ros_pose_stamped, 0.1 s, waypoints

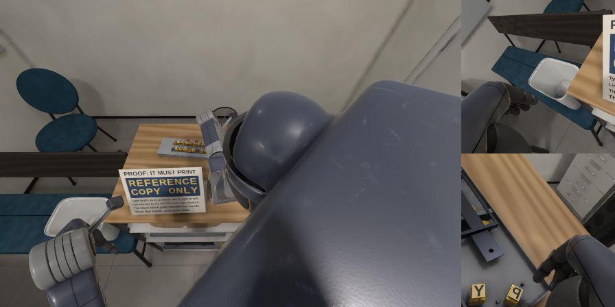R 269 -503 61, -9 -19 -98, -91 41 0, 16, tips 15 25 125, 15 68 126, 6 43 74, -10 40 66, -21 39 60. L 429 4 230, 0 0 -100, -100 0 0, 96, tips 15 12 123, 21 -106 124, 4 -106 125, -13 -107 122, -28 -104 102. Base. Head -62 54. Camera 67 -66 771, 27 -52 -81, -88 -47 0
right_pose: {position: {x: 0.2691, y: -0.5026, z: 0.0606}, orientation: {x: 0.541, y: -0.834, z: 0.056, w: 0.089}}
right_gripper: {position: 0.0155}
right_thumb: {thumb_x: 0.0151, thumb_y: 0.0251, thumb_z: 0.1247}
right_index: {index_x: 0.0153, index_y: 0.0682, index_z: 0.1257}
right_middle: {middle_x: 0.0064, middle_y: 0.0431, middle_z: 0.0739}
right_ring: {ring_x: -0.0099, ring_y: 0.0402, ring_z: 0.0658}
right_little: {little_x: -0.0212, little_y: 0.0393, little_z: 0.0596}
left_pose: {position: {x: 0.4291, y: 0.0037, z: 0.2297}, orientation: {x: 0.707, y: -0.707, z: -0.001, w: 0.000}}
left_gripper: {position: 0.0960}
left_thumb: {thumb_x: 0.0150, thumb_y: 0.0120, thumb_z: 0.1231}
left_index: {index_x: 0.0211, index_y: -0.1057, index_z: 0.1242}
left_middle: {middle_x: 0.0040, middle_y: -0.1062, middle_z: 0.1253}
left_ring: {ring_x: -0.0126, ring_y: -0.1069, ring_z: 0.1215}
left_little: {little_x: -0.0282, little_y: -0.1044, little_z: 0.1022}
base: {forward: 0.0000, left: 0.0000, turn_left: 0.000}
head: {pan: -1.083, tilt: 0.943}

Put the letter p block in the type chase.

right_pose: {position: {x: 0.2684, y: -0.5042, z: 0.0591}, orientation: {x: 0.543, y: -0.833, z: 0.057, w: 0.088}}
right_thumb: {thumb_x: 0.0150, thumb_y: 0.0252, thumb_z: 0.1247}
right_index: {index_x: 0.0151, index_y: 0.0679, index_z: 0.1257}
right_middle: {middle_x: 0.0064, middle_y: 0.0431, middle_z: 0.0740}
right_ring: {ring_x: -0.0100, ring_y: 0.0402, ring_z: 0.0655}
right_little: {little_x: -0.0205, little_y: 0.0386, little_z: 0.0589}
left_pose: {position: {x: 0.4289, y: 0.0036, z: 0.2298}, orientation: {x: 0.707, y: -0.707, z: -0.001, w: 0.000}}
base: {forward: -0.0002, left: -0.0001, turn_left: 0.000}
head: {pan: -1.081, tilt: 0.942}
